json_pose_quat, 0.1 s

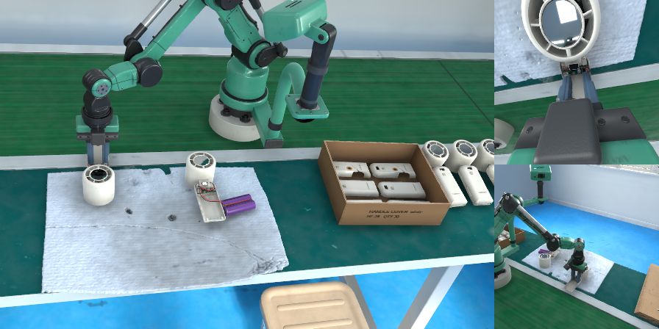R 332 162 44, 0 0 -100, 100 -1 0, 17. Camera 348 1060 833, -26 -71 -65, -96 22 15
{"arm": {"position": [0.332, 0.162, 0.044], "rotation": [0.002, 0.710, 0.704, 0.001], "gripper": 0.017}}

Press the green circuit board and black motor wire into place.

{"arm": {"position": [0.332, 0.164, 0.042]}}
